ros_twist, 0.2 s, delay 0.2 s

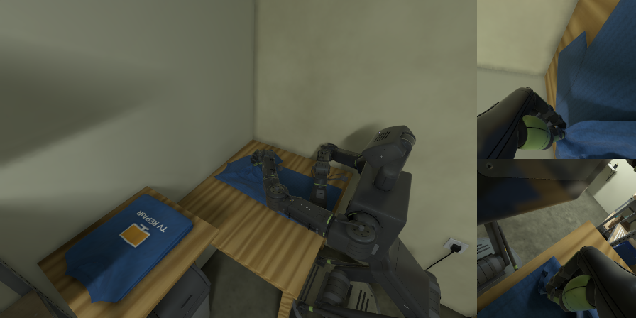R 210 -19 851, 0 -4 -100, -35 94 -4, 0, tips 13 39 125, 22 46 124, 2 49 126, -13 47 122, -28 49 109. L 649 -158 876, 57 7 -82, -21 98 -6, 0, tips 13 -42 125, 22 -52 126, 2 -50 126, -13 -48 122, -28 -49 110. Base. Camera 106 793 1745, 46 -65 -60, -83 -56 -2

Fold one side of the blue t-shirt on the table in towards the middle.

right_twist: {linear: {x: -0.002, y: 0.019, z: 0.011}, angular: {x: 0.00, y: 0.00, z: 0.00}}
right_gripper: {position: 0.001}
right_thumb: {thumb_x: 0.000, thumb_y: 0.000, thumb_z: 0.000}
right_index: {index_x: 0.000, index_y: 0.000, index_z: 0.000}
right_middle: {middle_x: 0.000, middle_y: 0.000, middle_z: 0.000}
right_ring: {ring_x: 0.000, ring_y: 0.000, ring_z: 0.000}
right_little: {little_x: 0.000, little_y: 0.000, little_z: 0.000}
left_twist: {linear: {x: 0.003, y: 0.040, z: 0.038}, angular: {x: 0.00, y: 0.00, z: 0.00}}
left_gripper: {position: 0.000}
left_thumb: {thumb_x: 0.000, thumb_y: 0.000, thumb_z: 0.000}
left_index: {index_x: 0.000, index_y: 0.000, index_z: 0.000}
left_middle: {middle_x: 0.000, middle_y: 0.000, middle_z: 0.000}
left_ring: {ring_x: 0.000, ring_y: 0.000, ring_z: 0.000}
left_little: {little_x: 0.000, little_y: 0.000, little_z: 0.000}
cmd_vel: {linear: {x: 0.000, y: 0.000}, angular: {z: 0.00}}
